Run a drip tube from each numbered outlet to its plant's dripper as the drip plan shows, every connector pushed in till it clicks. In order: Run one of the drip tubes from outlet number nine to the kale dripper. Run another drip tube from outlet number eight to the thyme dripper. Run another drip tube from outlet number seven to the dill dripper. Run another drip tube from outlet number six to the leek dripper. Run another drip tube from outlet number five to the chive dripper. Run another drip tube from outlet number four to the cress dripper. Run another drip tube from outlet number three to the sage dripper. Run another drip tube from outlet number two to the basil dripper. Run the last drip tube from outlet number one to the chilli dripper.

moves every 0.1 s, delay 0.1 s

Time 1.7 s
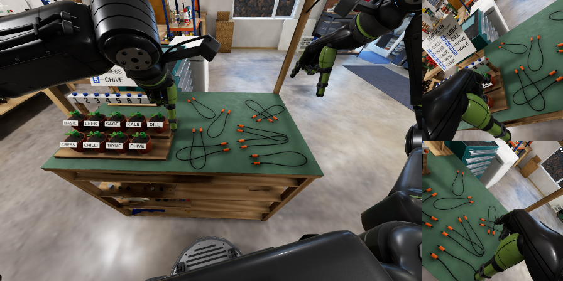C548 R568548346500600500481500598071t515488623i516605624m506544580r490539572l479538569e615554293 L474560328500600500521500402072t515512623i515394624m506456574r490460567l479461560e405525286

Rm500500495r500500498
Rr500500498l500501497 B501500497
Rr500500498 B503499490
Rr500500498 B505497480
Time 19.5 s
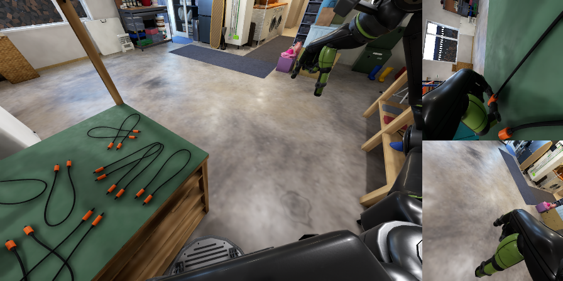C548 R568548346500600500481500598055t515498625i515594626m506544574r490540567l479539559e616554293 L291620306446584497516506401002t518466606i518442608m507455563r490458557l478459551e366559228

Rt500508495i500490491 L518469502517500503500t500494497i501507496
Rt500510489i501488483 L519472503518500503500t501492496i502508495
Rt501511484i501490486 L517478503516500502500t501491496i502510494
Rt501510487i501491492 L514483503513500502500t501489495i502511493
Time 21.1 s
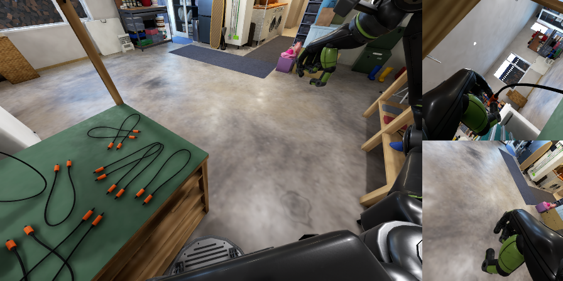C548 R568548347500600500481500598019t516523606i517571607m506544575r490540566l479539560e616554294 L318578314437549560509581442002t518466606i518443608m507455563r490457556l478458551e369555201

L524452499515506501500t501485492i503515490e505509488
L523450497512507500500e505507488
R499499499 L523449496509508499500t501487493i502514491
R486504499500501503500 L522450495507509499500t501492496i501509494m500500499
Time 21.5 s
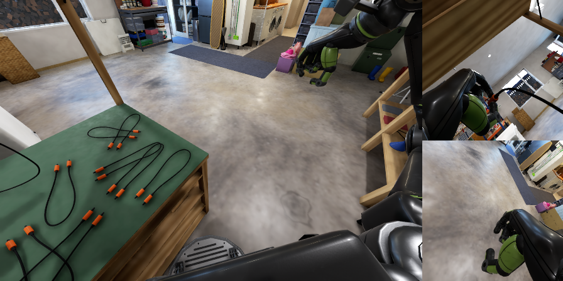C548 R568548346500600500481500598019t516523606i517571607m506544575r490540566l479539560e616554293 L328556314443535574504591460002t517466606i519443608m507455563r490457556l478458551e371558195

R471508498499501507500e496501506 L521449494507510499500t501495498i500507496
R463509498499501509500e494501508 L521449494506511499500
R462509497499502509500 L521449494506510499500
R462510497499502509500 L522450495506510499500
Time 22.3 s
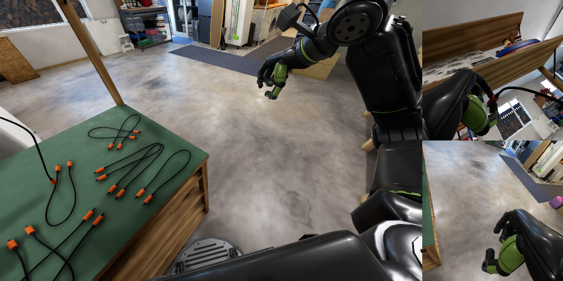C548 R537556345478597498486499599019t517523606i517571607m506544575r490540566l479539560e608558302 L348513312469522592499597477002t518466606i518443608m507455562r490457556l478458551e372554191

R463510498499501509500 L538463515505507499500
R463510498499501509500 L541466520504507500500
R463509498499502509500e482507513 L541468522504506500500
R465509497499502508500 L539471520504505499500t501493497i502508495m500500501
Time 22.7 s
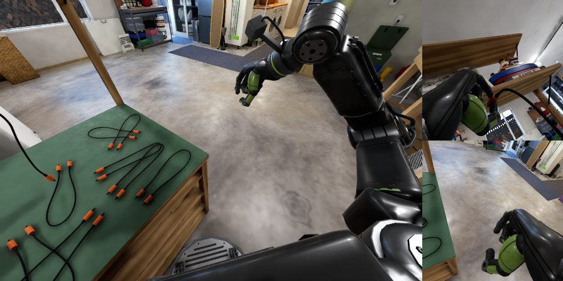C548 R520561344465594497489499599019t517523606i517571607m506544575r490540566l479539560e600562308 L365498319479517596498598482002t518466606i518443608m507455562r490457556l478458551e370547199

R468508497500502508500 L536474518504504499500t501492496i502509494
R467508497500501508500 L536474518504505500500t500493497i501508495
R465509497499501508500 L540472520504506500500t500494498i501507496
R464510497499502509500 L542470522504505500500
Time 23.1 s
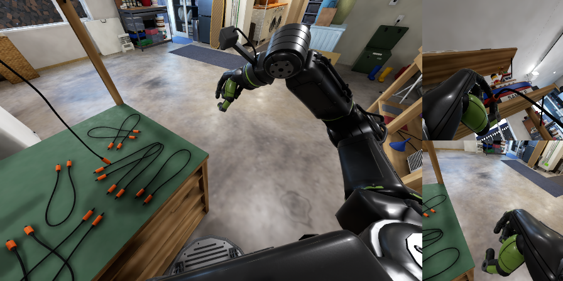C548 R504564343454589497491498600019t517523606i517571607m506544575r490540566l479539560e592565313 L382487328487513598499599487002t518466606i518443608m507455563r490457556l478458551e366556223

R464509497499502509500 L543471522504505500500e510496558
R463509496499502509500 L544471521504506500500
R463509496499502509500 L543471520504506499500t501493497i502508495
R463510496499502509500e471519505 L542472521504505499500t501491496i502510494
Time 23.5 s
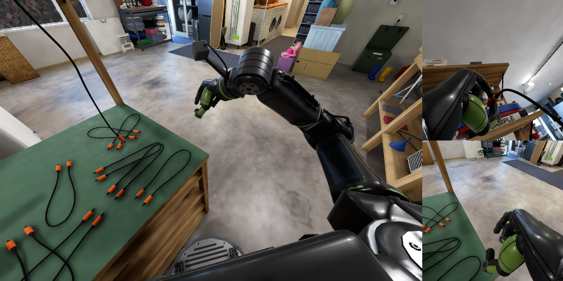C548 R484569342441581497494499600019t517523606i517571607m506544575r490540566l479539560e578573318 L403473340497507600499600493002t518466606i519443608m507455563r490457556l478458551e373554255

R463510496500502509500e470520503 L542471522504505499500t501489495i502511493
R463509496500502509500 L542471522504505499500t501488494i501512492
R463509496499502509500 L542471522504505499500t502487493i502514491
R472507497499501507500 L533478516503504499500t502487493i498514490
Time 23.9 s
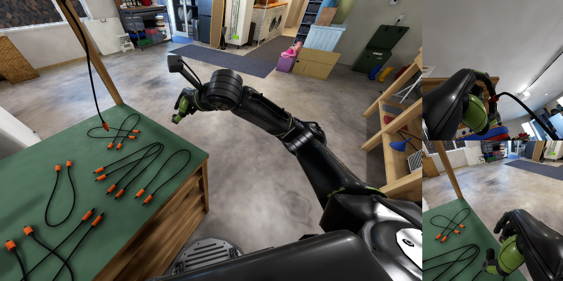C548 R469573341433574498497500600019t517523606i517571607m506544575r490540566l479539560e568578319 L419462349504503600500600497000t517465605i525444608m507455563r490457556l478458551e382549270

R487503498 L517490507502502500500t504486493i498515490
L504497500501501500500t504487494i502514491
Lt502492497i501510494m500500499
Lt501494498i501507496
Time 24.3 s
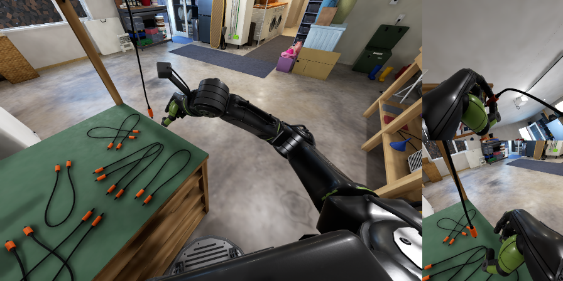C548 R463574341429571498497500600019t517523606i517571607m506544575r490540566l479539560e562582318 L425458352507501600500600499001t518465606i518443608m507455563r490457556l478458551e388545277

hold
hold
R503498500 L501499498
hold
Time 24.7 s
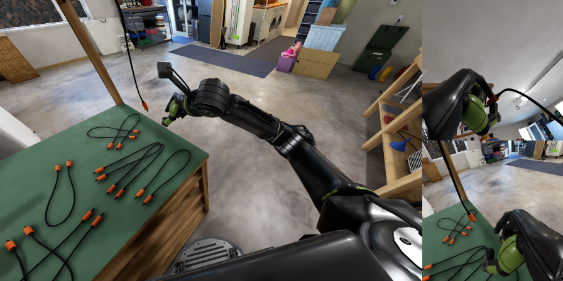C548 R463574341429571498498500600019t517523606i517571607m506544575r490540566l479539560e562582318 L425458352507501600500600499002t518466606i518443608m507455562r490457556l478458551e388545277

L501499498
hold
hold
hold
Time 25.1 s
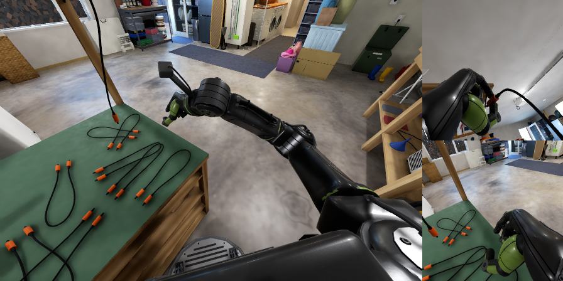C548 R464574341429571498498500600019t517523606i517571607m506544575r490540566l479539560e563582318 L425458352507501600500600499002t518466606i518443608m507455562r490457556l478458551e388545277

hold
hold
hold
hold
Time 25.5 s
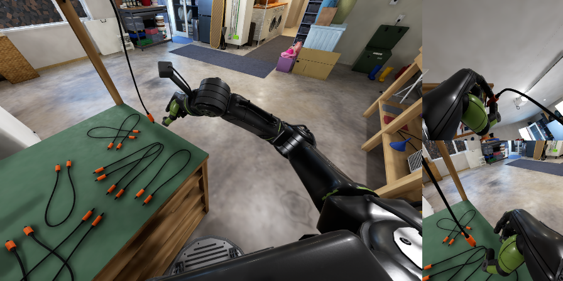C548 R464574341429571498498500600019t517523606i517571607m506544575r490540566l479539560e563582318 L425458352507501600500600499002t518466606i518443608m507455562r490457556l478458551e388545277

hold
hold
hold
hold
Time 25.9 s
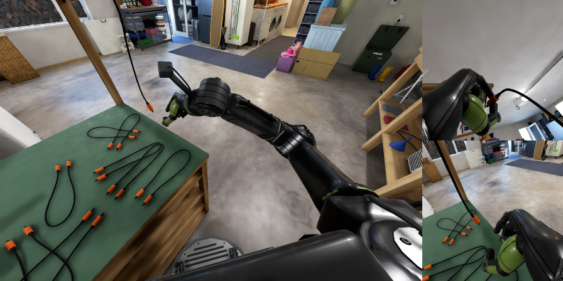C548 R464574341429571498498500600019t517523606i517571607m506544575r490540566l479539560e563582318 L425458352507501600500600499002t518466606i518443608m507455562r490457556l478458551e388545277

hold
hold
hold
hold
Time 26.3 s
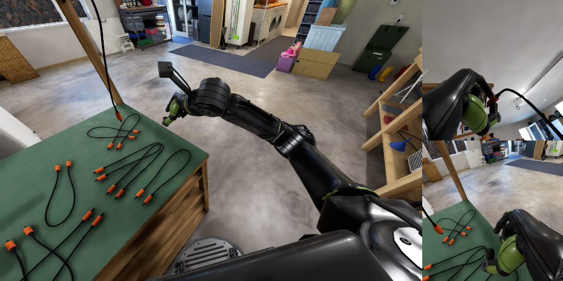C548 R464574341429571498498500600019t517523606i517571607m506544575r490540566l479539560e563582318 L425458352507501600500600499002t518466606i518443608m507455562r490457556l478458551e388545277

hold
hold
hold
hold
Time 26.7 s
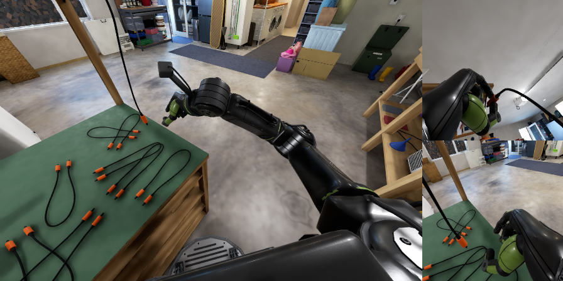C548 R464574341429571498498500600019t517523606i517571607m506544575r490540566l479539560e563582318 L425458352507501600500600499002t518466607i518443608m507455562r490457556l478458551e388545277

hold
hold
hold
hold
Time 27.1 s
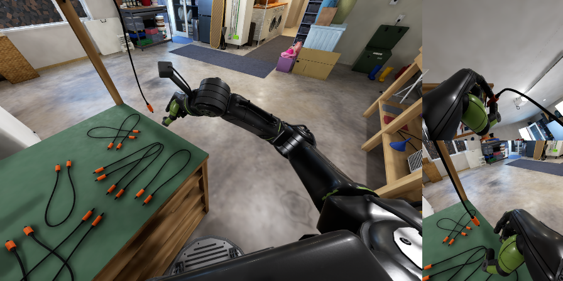C548 R464574341429571498498500600019t517523606i517571607m506544575r490540566l479539560e563582318 L425458352507501600500600499002t518466607i518443608m507455562r490457556l478458551e388545277

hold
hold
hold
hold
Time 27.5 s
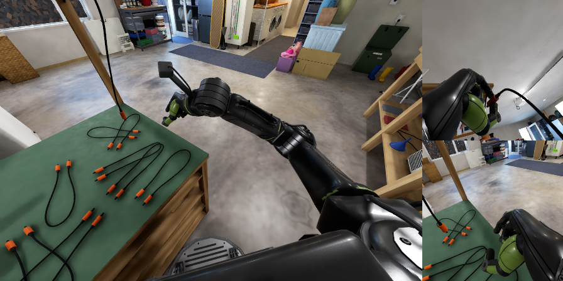C548 R464574341429571498498500600019t517523606i517571607m506544575r490540566l479539560e563582318 L425458352507501600500600499002t518466607i518443608m507455562r490457556l478458551e388545277

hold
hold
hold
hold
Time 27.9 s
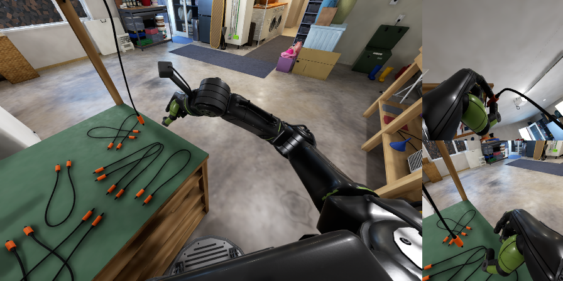C548 R464574341429571498498500600019t517523606i517571607m506544575r490540566l479539560e563582318 L425458352507501600500600499002t518466607i518443608m507455562r490457556l478458551e388545277

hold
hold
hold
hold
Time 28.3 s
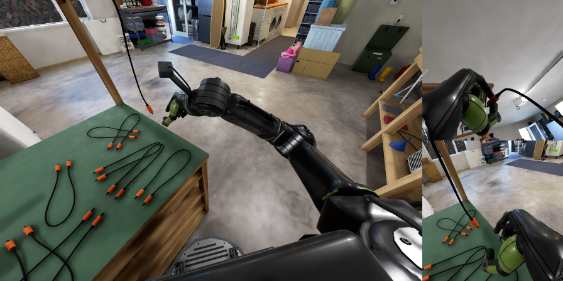C548 R464574341429571498498500600019t517523606i517571607m506544575r490540566l479539560e563582318 L425458352507501600500600499002t518466607i518443608m507455562r490457556l478458551e388545277

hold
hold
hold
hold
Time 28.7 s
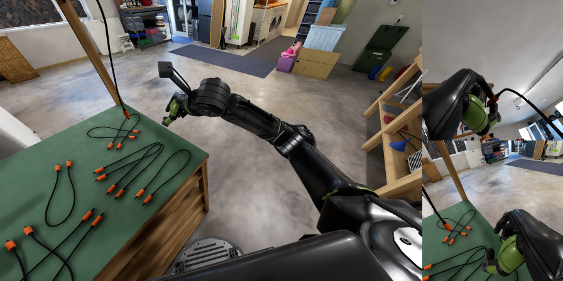C548 R464574341429571498498500600019t517523606i517571607m506544575r490540566l479539560e563582318 L425458352507501600500600499002t518466607i518443608m507455562r490457556l478458551e388545277

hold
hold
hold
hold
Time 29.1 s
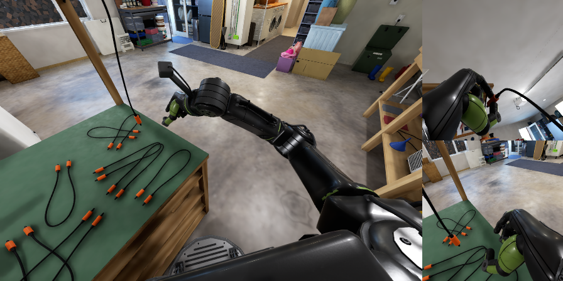C548 R464574341429571498498500600019t517523606i517571607m506544575r490540566l479539560e563582318 L425458352507501600500600499002t518466607i518443608m507455562r490457556l478458551e388545277

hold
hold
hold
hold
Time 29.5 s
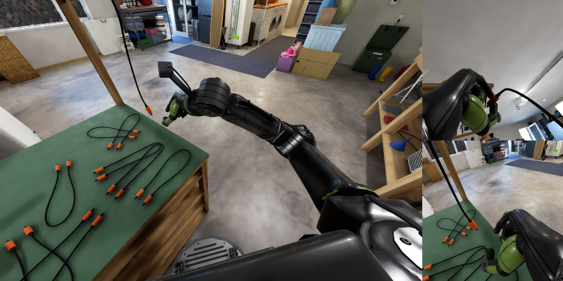C548 R464574341429571498498500600019t517523606i517571607m506544575r490540566l479539560e563582318 L425458352507501600500600499002t518466607i518443608m507455562r490457556l478458551e388545277

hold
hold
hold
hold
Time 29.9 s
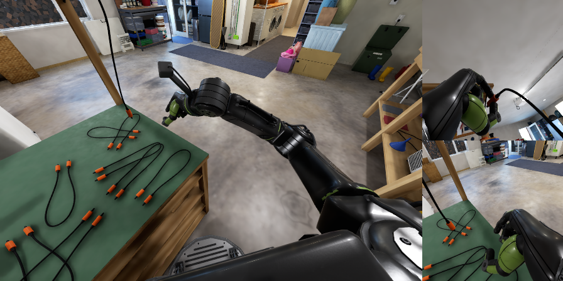C548 R464574341429571498498500600019t517523606i517571607m506544575r490540566l479539560e563582318 L425458352507501600500600499002t518466607i518443608m507455562r490457556l478458551e388545277

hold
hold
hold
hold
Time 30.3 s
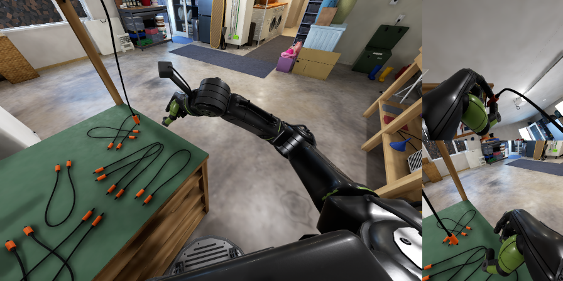C548 R464574341429571498498500600019t517523606i517571607m506544575r490540566l479539560e563582318 L425458352507501600500600499002t518466607i518443608m507455562r490457556l478458551e388545277

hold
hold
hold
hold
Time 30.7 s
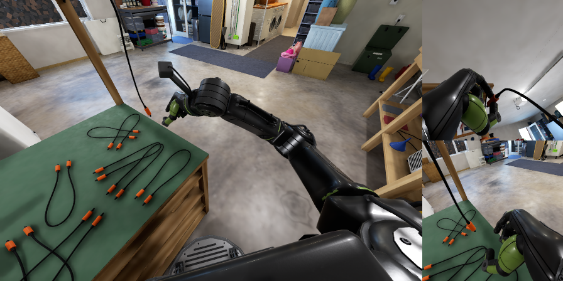C548 R464574341429571498498500600019t517523606i517571607m506544575r490540566l479539560e563582318 L425458352507501600500600499002t518466607i518443608m507455562r490457556l478458551e388545277

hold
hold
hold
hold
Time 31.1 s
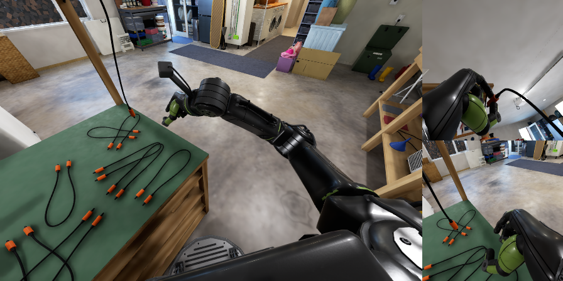C548 R464574341429571498498500600019t517523606i517571607m506544575r490540566l479539560e563582318 L425458352507501600500600499002t518466607i518443608m507455562r490457556l478458551e388545277

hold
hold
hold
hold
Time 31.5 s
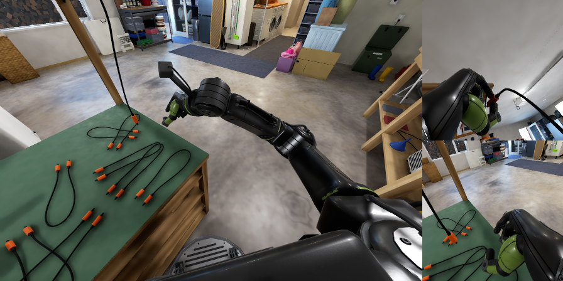C548 R464574341429571498498500600019t517523606i517571607m506544575r490540566l479539560e563582318 L425458352507501600500600499002t518466607i518443608m507455562r490457556l478458551e388545277

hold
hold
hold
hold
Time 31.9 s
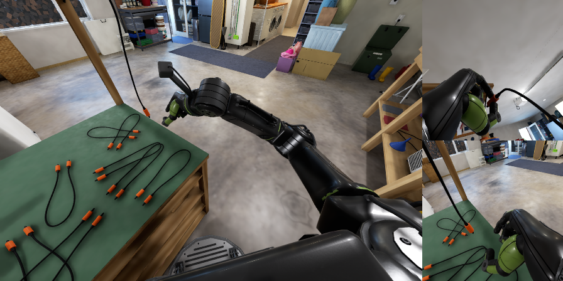C548 R464574341429571498498500600019t517523606i517571607m506544575r490540566l479539560e563582318 L425458352507501600500600499002t518466607i518443608m507455562r490457556l478458551e388545277

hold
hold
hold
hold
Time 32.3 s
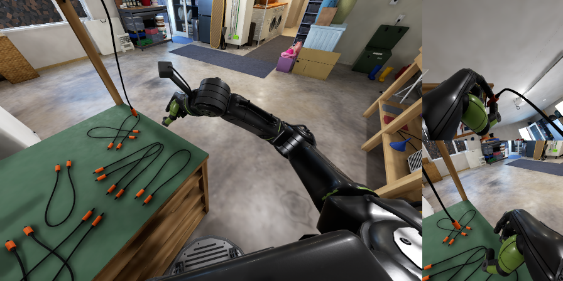C548 R464574341429571498498500600019t517523606i517571607m506544575r490540566l479539560e563582318 L425458352507501600500600499002t518466607i518443608m507455562r490457556l478458551e388545277

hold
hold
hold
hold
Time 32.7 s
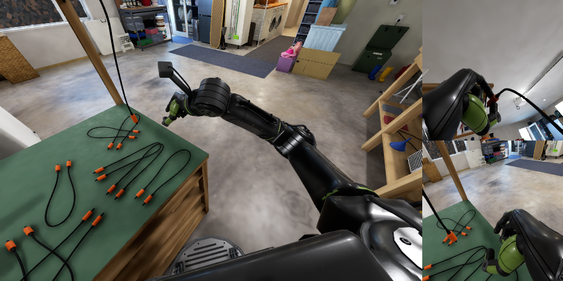C548 R464574341429571498498500600019t517523606i517571607m506544575r490540566l479539560e563582318 L425458352507501600500600499002t518466607i518443608m507455562r490457556l478458551e388545277

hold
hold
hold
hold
